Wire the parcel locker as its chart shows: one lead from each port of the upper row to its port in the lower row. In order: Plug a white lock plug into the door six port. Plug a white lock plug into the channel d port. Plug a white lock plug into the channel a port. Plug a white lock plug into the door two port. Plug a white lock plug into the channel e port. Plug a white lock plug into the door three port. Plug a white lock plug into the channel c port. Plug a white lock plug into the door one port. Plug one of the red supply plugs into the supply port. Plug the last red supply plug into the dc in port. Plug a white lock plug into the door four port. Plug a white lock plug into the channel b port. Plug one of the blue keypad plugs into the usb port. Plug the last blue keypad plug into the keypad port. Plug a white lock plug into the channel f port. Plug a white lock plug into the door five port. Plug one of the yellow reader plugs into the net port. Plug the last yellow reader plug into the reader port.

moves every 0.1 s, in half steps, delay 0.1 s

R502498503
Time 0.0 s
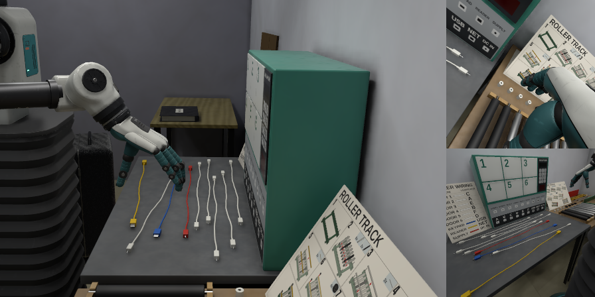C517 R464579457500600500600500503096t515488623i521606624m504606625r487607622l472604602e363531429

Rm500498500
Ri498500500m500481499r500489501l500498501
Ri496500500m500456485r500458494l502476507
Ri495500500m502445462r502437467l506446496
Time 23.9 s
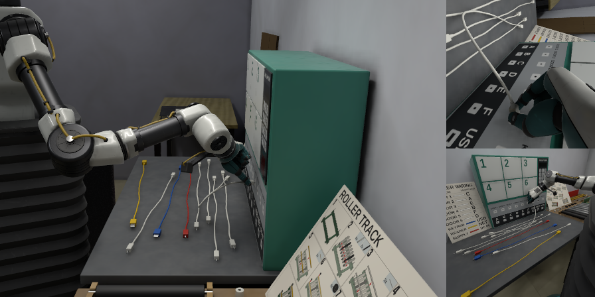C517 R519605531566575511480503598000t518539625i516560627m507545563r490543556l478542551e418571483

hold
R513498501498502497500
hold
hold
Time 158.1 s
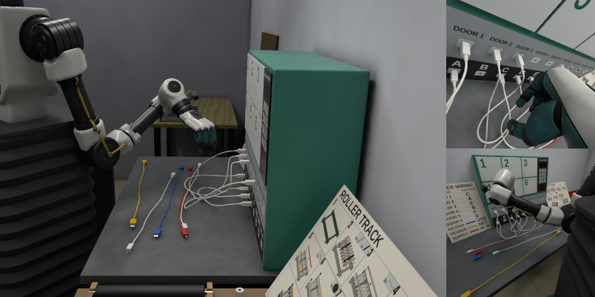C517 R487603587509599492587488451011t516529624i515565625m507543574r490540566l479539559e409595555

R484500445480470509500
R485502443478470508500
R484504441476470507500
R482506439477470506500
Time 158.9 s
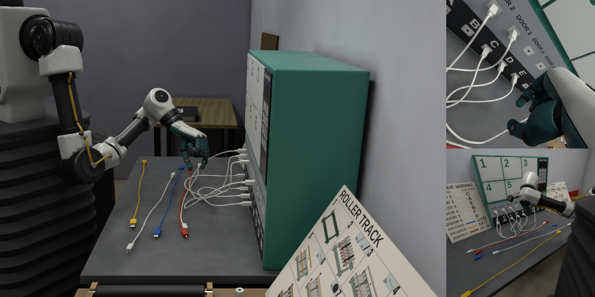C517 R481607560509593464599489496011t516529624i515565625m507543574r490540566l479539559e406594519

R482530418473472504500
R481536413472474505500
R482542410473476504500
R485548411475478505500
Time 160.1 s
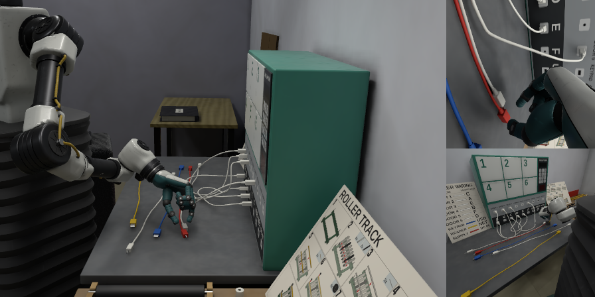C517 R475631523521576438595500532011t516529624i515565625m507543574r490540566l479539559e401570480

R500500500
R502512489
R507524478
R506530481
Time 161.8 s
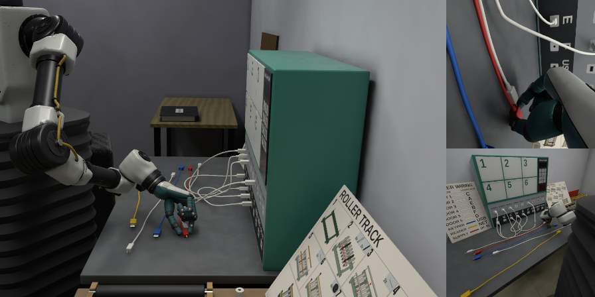C517 R476638520522576438595499532003t515534624i515561627m507543574r490540566l479539559e400570480

Rt501506498i502491497m500500498r500500498l500500499
Rt501510496i502487495m500500497r500500497l500500497
Rt501511496m500500497l501500497
Rt501511497i502487496m500500497r500500497
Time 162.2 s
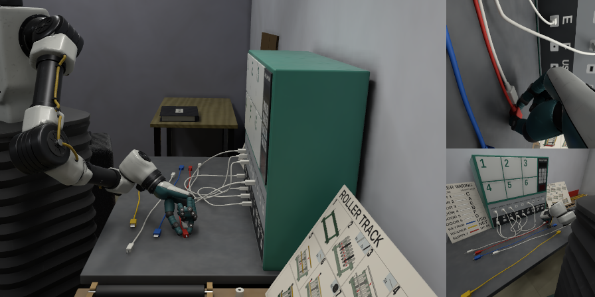C517 R476638519522576438595499532001t515535624i516559626m507543572r490540564l479539558e400570480

Rm500500497r500500497l501501498
Rm500500497l500500498
Rm500500497r500500497l500500498
R498484501t501516494i503482493m500500497l500500498
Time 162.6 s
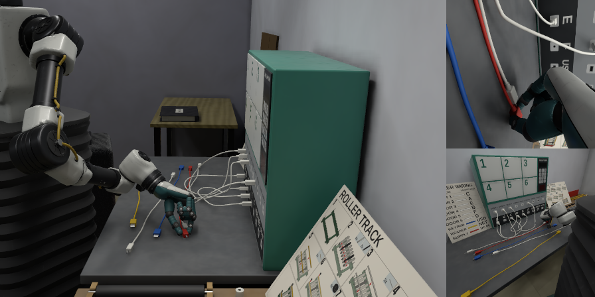C517 R476638519522576438595499532001t515535624i516559626m507543569r490540561l479539555e400570480

R498456501t502517493i504480492m500500497r500501497l500501498
R498432518498496501500t502515495i503483494m500500497l500501498
R497426546498488501500t501509497i501489496m500500497r500501498l500501498
R496432568500482500500t501511497i500487496m500501498r500501498
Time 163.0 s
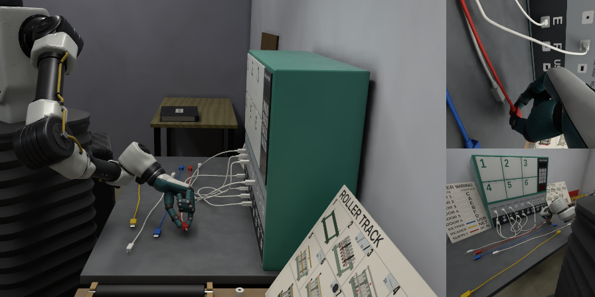C517 R476629521522576438594500534001t515536624i517559626m507544565r490541558l478540552e406564477

R494438579500478500500t501508498i501491497m500501498l500501499
R493446585500476500500r500501499
R494450587500474500500r499502499
R497454587500474500500
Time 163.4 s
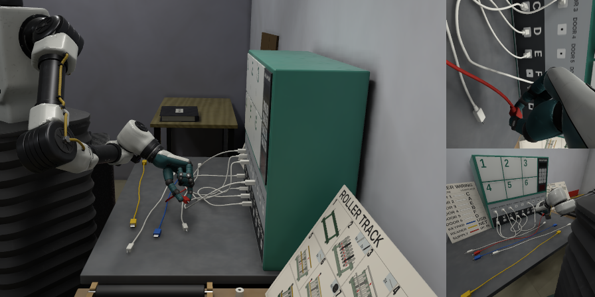C517 R475617537532576443587500549002t515534624i516559626m507545563r490542556l478541551e401574484

R496454590500474500500
R495456588500474500500
R494456587500474500500
R496464568499480498500
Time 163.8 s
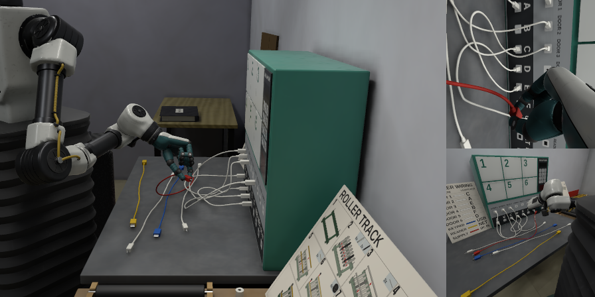C517 R475608555542576450577500564003t515534624i516559626m507545563r490543556l478541551e392588503

R498480536
hold
R500500500
hold
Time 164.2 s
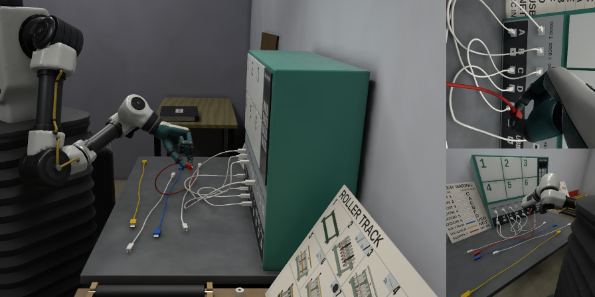C517 R474604562545575452573500569003t515534624i516559626m507545563r490543556l478541551e390591509

hold
hold
R497498507t502510497i501492497
hold
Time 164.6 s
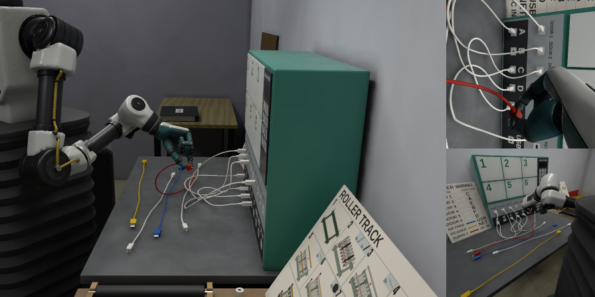C517 R474604562545575452573500569003t515534624i516559626m507545563r490543556l478541551e390591509

hold
hold
B500500499
B500500494
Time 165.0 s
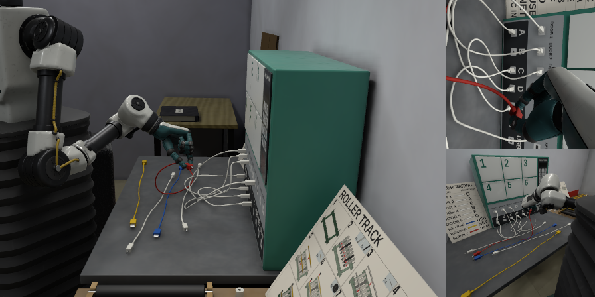C517 R474604562545575453573500569002t515535624i516559625m507545563r490543556l478541551e389591509

B500500484
B500500472
R499498503 B500500460
B500500450
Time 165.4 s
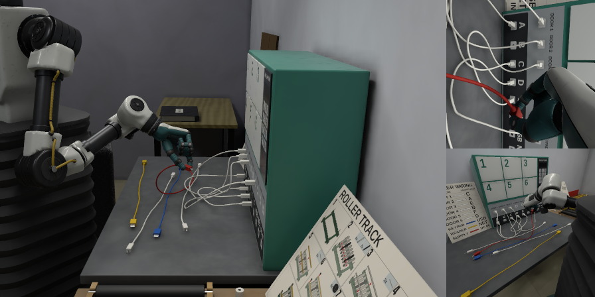C517 R474605555542575450576500564002t515535624i516559625m507545563r490543556l478541551e385591507

B500500441
B500500433
B500500427
B500500424
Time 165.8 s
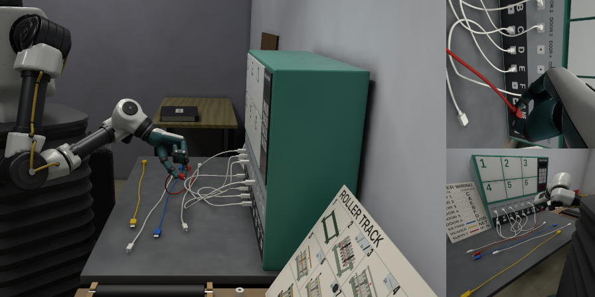C517 R470605534533575443587500550002t515535624i516559626m507545563r490543556l478541551e373591502

B500500420
B500500419
B500500419
B500500424
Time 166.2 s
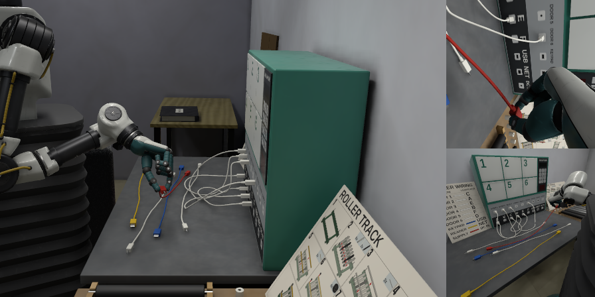C517 R459605508519575437596500528002t515535624i516559626m507545563r490543556l478541551e357591500

B500500429
B500500437
B500500443
B500500453
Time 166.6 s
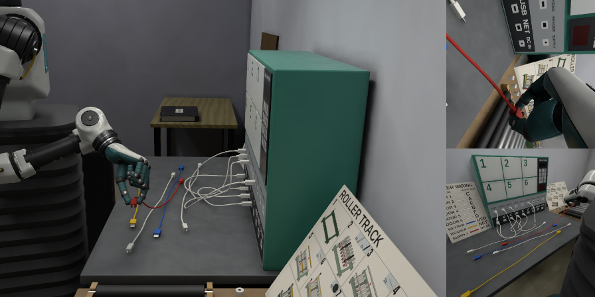C517 R445605489506575435600500509002t515535624i516559626m507545563r490543556l478541551e344591501

B500500465
B500500477
R502498503 B500500487
hold
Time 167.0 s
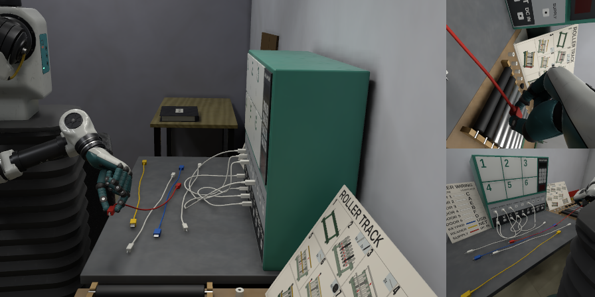C517 R437605481500575434600500499002t515535624i516559626m507545563r490543556l478541551e339591502

hold
B500500500
hold
R512496504500494500500
R538494506500480500500
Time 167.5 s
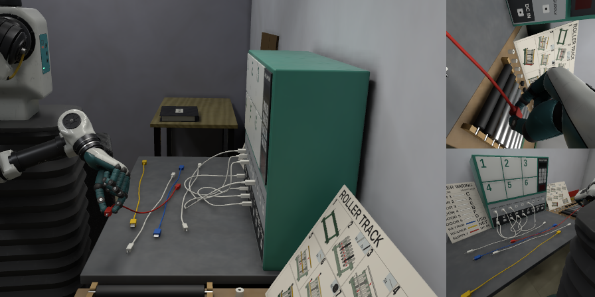C517 R437605481500575434600500499002t515535624i516559626m507545563r490543556l478541551e339591501

R561494507500468500500
R569494506500464500500t501510497
R572492506500462500500t502512496i502489497
R572492506500462500500t502514495i502487496
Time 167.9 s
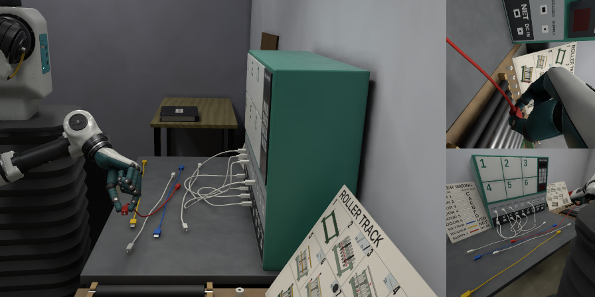C517 R449604481514575436598500521002t515535624i516559626m507545563r490543556l478541551e347589489

R572492506500462500500t502516495i502485495
R569492506500462500500t502517494i503483494
R566492508500462500500t502518493i503481493
R563492507502462499500
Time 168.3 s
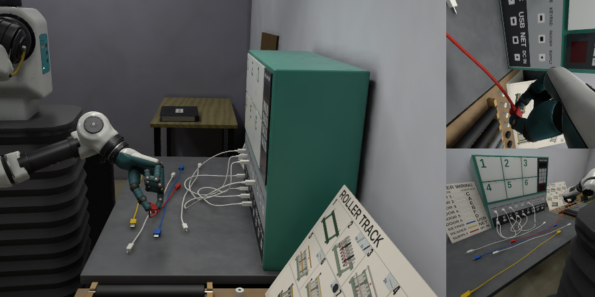C517 R464603482530575441589501546001t516536624i516559626m507545563r490543556l478541551e357583477

R561494507502462499500
R557492505500462500500
R555494506500462500500
R552492505500462500500
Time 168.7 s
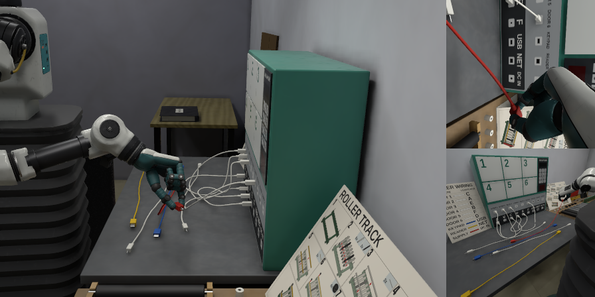C517 R477602483545575452573501568001t516537624i515560626m507545563r490543556l478541551e365576467

R548492506502462499500
R544492504500462500500
R541494503500462500500
R539492504501462502500
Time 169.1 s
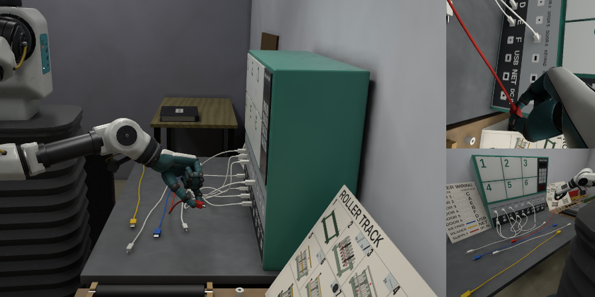C517 R488601484556575465552501586000t516537624i515560626m507545563r490543556l478541551e374571463

R535492505501462502500
R535492505502462499500
R537494504502464499500
R539496504500464500500
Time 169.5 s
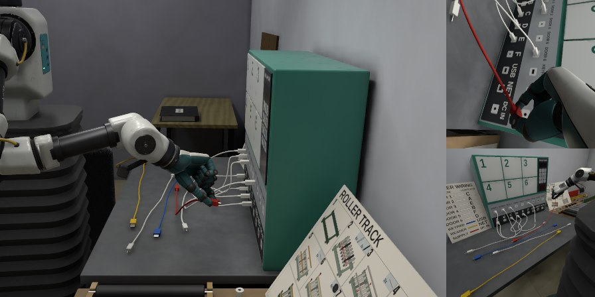C517 R496600485563575482527500596000t516537624i515560626m507545563r490543556l478541551e384568462

R546500507500462500500
R556508507500464500500t501517494i504480492
R561516507500470500500
R562526508500482500500t501515495i503482493
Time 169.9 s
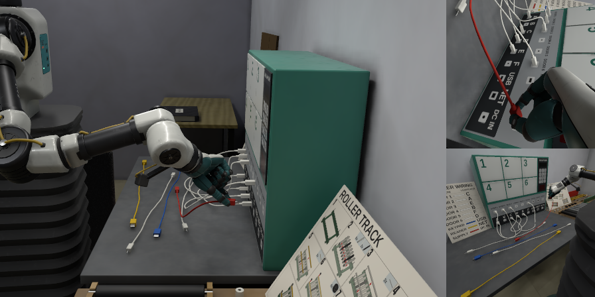C517 R507601486566575499502500600001t516537624i516560626m507545563r490543556l478541551e401570473

R551528506t501517494i502480493
R525516505
Ri503481493
Rt502516494i501483493
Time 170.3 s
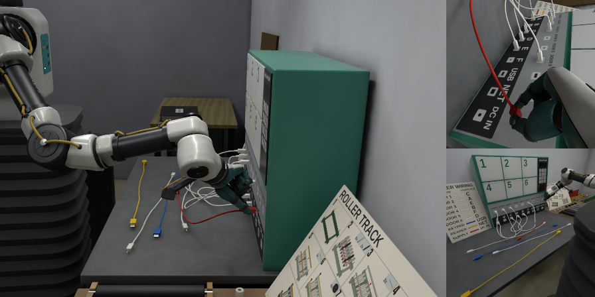C517 R515606488566575503496500600001t515536624i518559626m507545563r490543556l478541551e410569480

Rt502510497i500488496m500501500
R498496501t502508498i500491497
hold
R498496501
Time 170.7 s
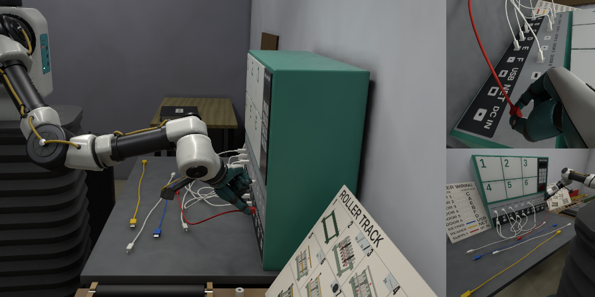C517 R515606487566575502497500600002t515535624i516559626m507545563r490543556l478541551e410569480

R496494501i501491497
hold
hold
hold
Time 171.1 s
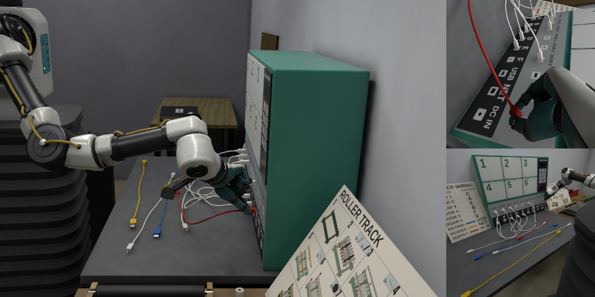C517 R515606487566575502497500600002t515535624i516559626m507545563r490543556l478541551e409569480

hold
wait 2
R504494502499496503500
R510494500499492506500t501507498i501492498m500499501
R511492502i501493498r500500501l501500501
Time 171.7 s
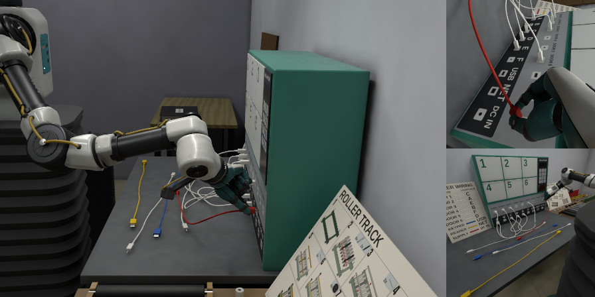C517 R516606487565576503495500600002t516535624i516559626m507545563r490543556l478541551e413568481

R508496504t501506498m500499502
R507496503r500499502
R507494503i501493498m499500502l500499501
R507494500497498499500
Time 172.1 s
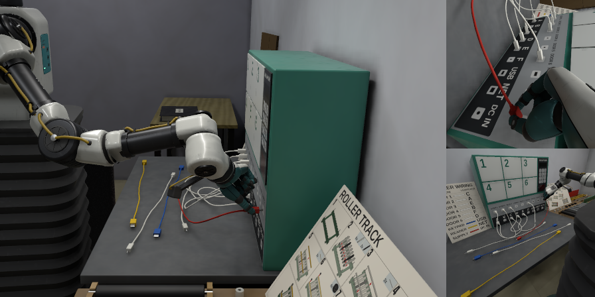C517 R518606487564577504493500600002t516535624i516560626m507544564r490542558l479541552e416566483

Rt500507498
R506496501t499508498i501491497
Ri501490497m500500499r500501499l501501499
Rt499510497i502489496m500501498r500501498
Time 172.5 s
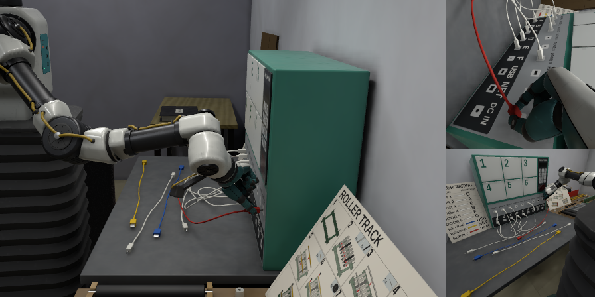C517 R519606487563577504492501600002t517535624i515560626m506544565r490542558l478541553e417565484

Rt499511496i502488496l500501499
hold
Ri502488496m500500499l500500499
R502496503499498498500t500518493i503481493m500499500l501500500
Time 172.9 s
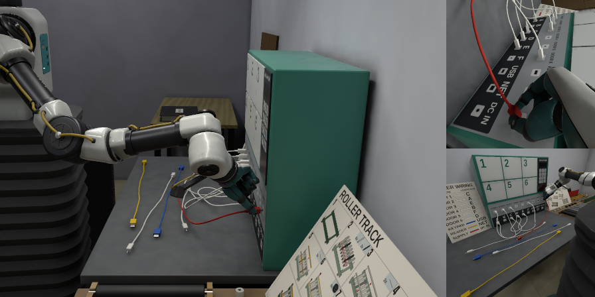C517 R519606487563577504492501600002t516535624i516559626m506545564r490543556l478542551e417565484

R504494502t502529487i506470486r500500501
R508494502497496499500t503533484i507466482r500501500
R510494500t502532484
R510496500496498498500m500501499
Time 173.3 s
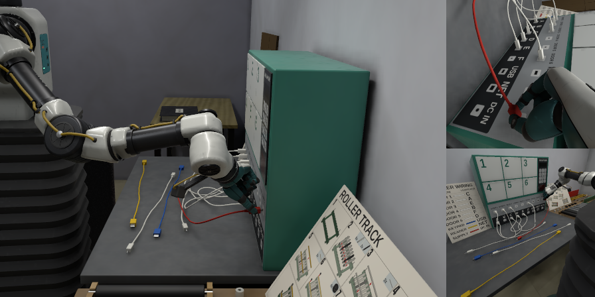C517 R519606487563577505490502599000t517537624i516559626m506544564r490543557l479542551e419564485

R512496499496498498500r500500499
R514496500496498498500l500500499
R516494501
R518496502499500498500
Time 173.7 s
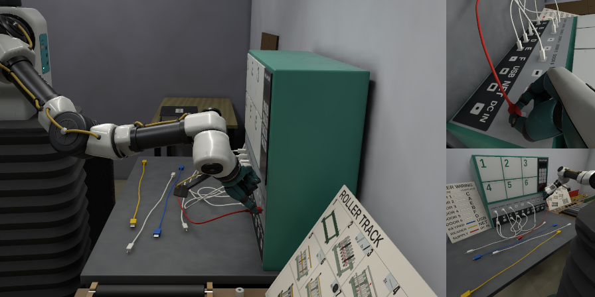C517 R520606487563577504488504599000t517537623i516559626m506545563r490543556l478542551e421563486

R520496501
R520496501
hold
hold
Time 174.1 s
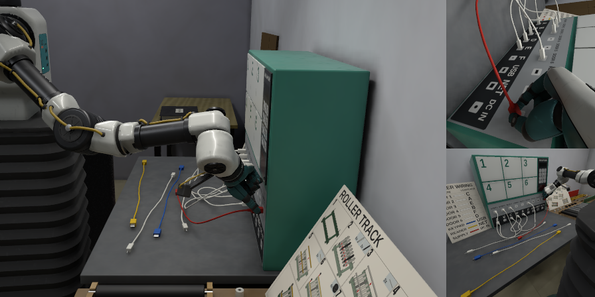C517 R521605487563577505487504599000t518538623i516560626m506545563r490543556l478542551e423561487

hold
R506498501504508499500t501527487i507467483
R498498504509514499500t500523490i506470486
R493500505t500521491i505473488
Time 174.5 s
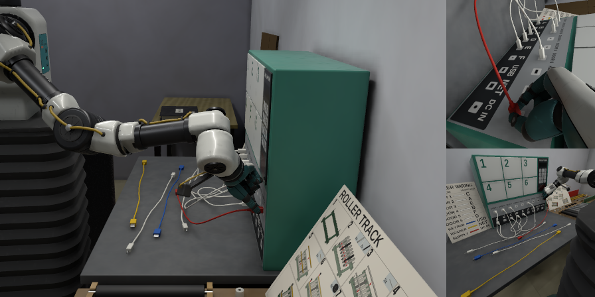C517 R521605487563577504490502599000t518538623i516560626m506545563r490543556l478542551e420563486

R492498503t500519492i504475489
R492498503t501518493i504477491
Ri503478491
Rt501517494
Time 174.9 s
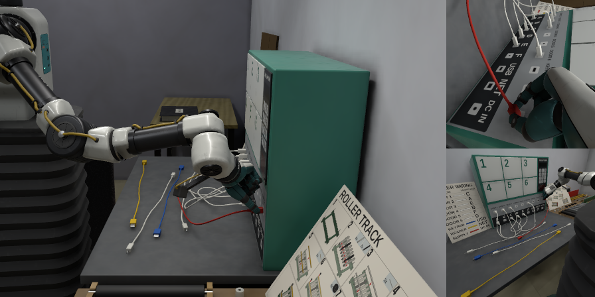C517 R521606487564577504493501600001t517537623i521559626m506545563r490543556l478542551e418565485

Rt501517494i497480491
Rt502517494
Rt502510497i498487495
Rt502502500i504497500
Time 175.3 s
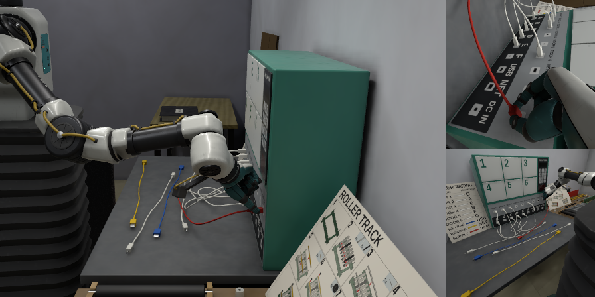C517 R520606487564577504493500600002t514535624i516559626m506545563r490543556l478542551e418565484

Rt502499500i507502501
Rt501497499i505504500
Rt501494499i502507499m500499502r500499501l500499501
Rt500493500i497507499m500499505r500499502l501497503
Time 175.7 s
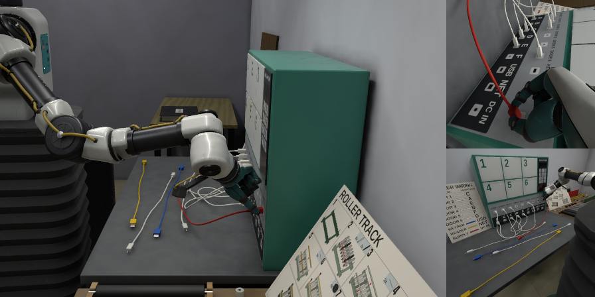C517 R520606487564577504493501600006t516533624i523561626m506545563r490543556l478542551e418565484

Rt499496501i496504500m500500506r500498506l500499504
Ri495501500m500500506r500499504l500499503
R488486501i497499500m500500506l500500506
R468464500i497499500m500499505r500498503l501499504
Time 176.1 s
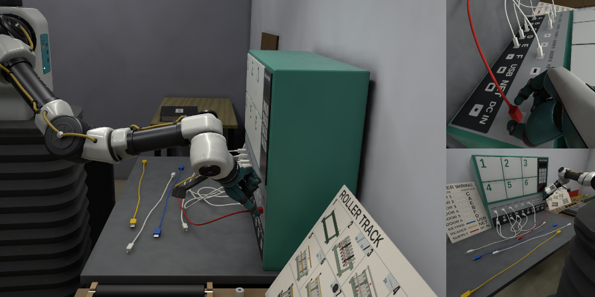C517 R520606487564577504493500600013t515528624i518567626m506545570r490541561l478540555e417566484

R446446499i498499500r500498503l501500504
R427434499500498500500r500499503
R415440507502492499500i499500500m500500501r500500502l500500501
R408462522502480499500
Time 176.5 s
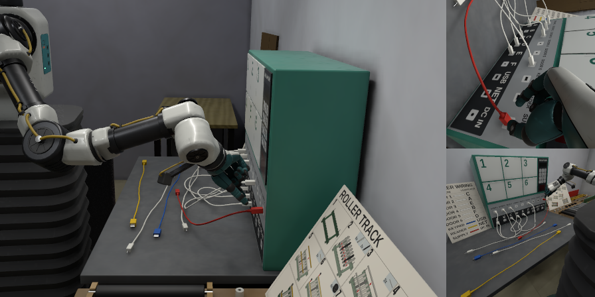C517 R508595487564577504492501600012t515528625i516566626m506544574r490539564l479539559e402566470

R407488530502470499500r500501501
R410502535501464502500r500501501
R413510536501464502500
R413512536502462499500
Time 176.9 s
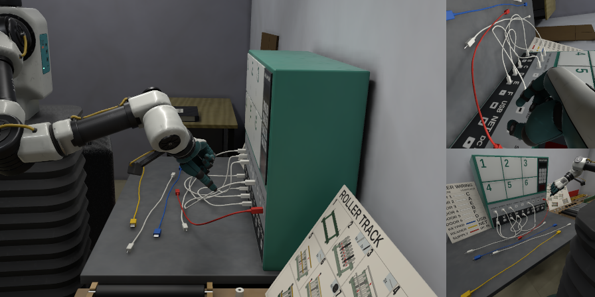C517 R489593493562577517472501596012t515528625i515566626m506544574r490540565l478539559e389560458

R411512537502462499500
R413512536502464499500
R428510530502470499500
R459504518501482502500
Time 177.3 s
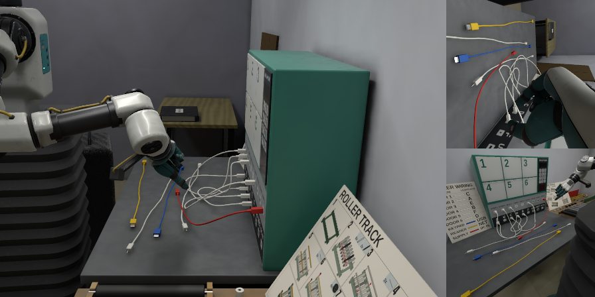C517 R471596501556576533449501586012t515528625i515566626m506544574r490540566l478539559e381551450

hold
R501498502
hold
B500500502
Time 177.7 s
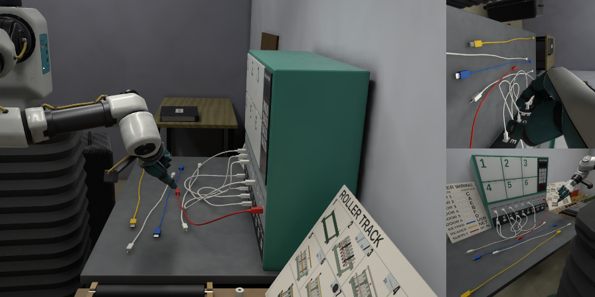C517 R468597503554576536444500583012t515528625i515566626m506544574r490540566l478539559e381551450

B500500510
B500500523
B500500537
B500500549
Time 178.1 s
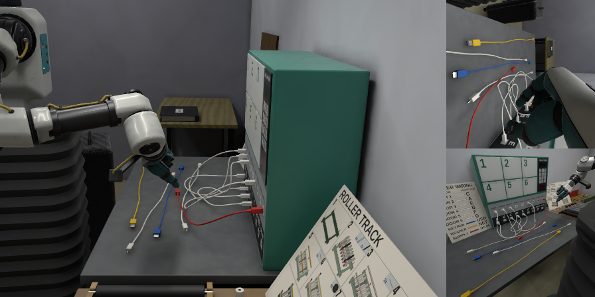C517 R470597507552576539441500580012t515528625i515566626m506544574r490540566l478539559e388551452

B500500561
B500500568
B500500574
B500500577
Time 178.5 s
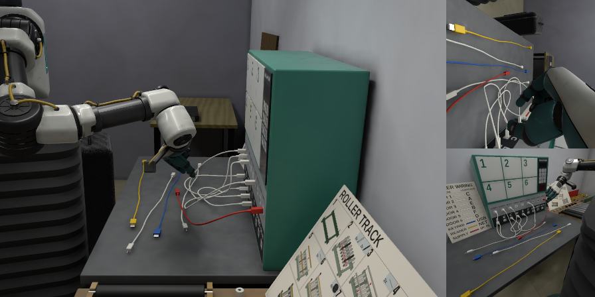C517 R480597529544576547427500568012t515528625i515566626m506544574r490540566l478539559e410551461

B500500577
B500500573
B500500568
B500500560
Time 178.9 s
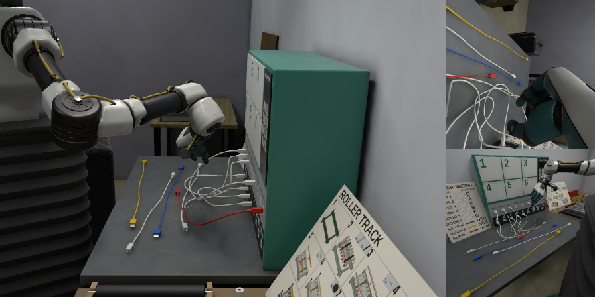C517 R485597558533576556414500551012t515528625i515566626m506544574r490540566l478539559e432551475

B500500551
B500500539
B500500524
B500500510
